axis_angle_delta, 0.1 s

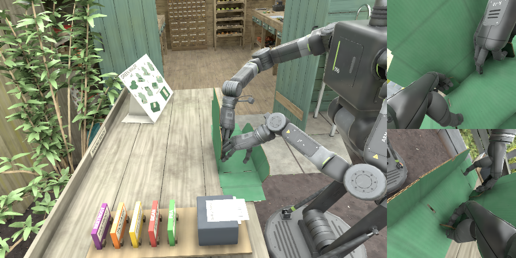R 489 -102 883, 34 -18 -92, -5 98 -21, 37, tips 12 36 125, 21 46 116, 0 130 118, -13 115 119, -28 95 107. L 462 90 903, 24 -3 -97, -96 12 -24, 69, tips 15 -4 124, 21 -89 125, 4 -88 125, -12 -90 122, -27 -90 109. Base. Camera 590 888 1519, 3 -86 -51, -100 0 -5

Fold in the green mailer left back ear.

right position: -0.3 -0.4 -1.4; rotation: -0.94 0.32 0.05 3.0; gripper: 2.1; thumb: 0.5 2.5 -0.9; index: -0.1 -0.9 -0.5; middle: 0.4 -0.6 0.3; ring: 0.0 0.0 0.0; little: 0.1 0.0 0.1
left position: -0.7 0.4 2.9; rotation: 0.11 0.99 -0.10 5.1; gripper: 7.1; thumb: 0.0 0.0 0.0; index: 0.0 0.0 0.0; middle: 0.0 -0.1 0.0; ring: 0.0 0.0 0.0; little: 0.0 -0.1 0.0
base: 0.0 0.0 0.0
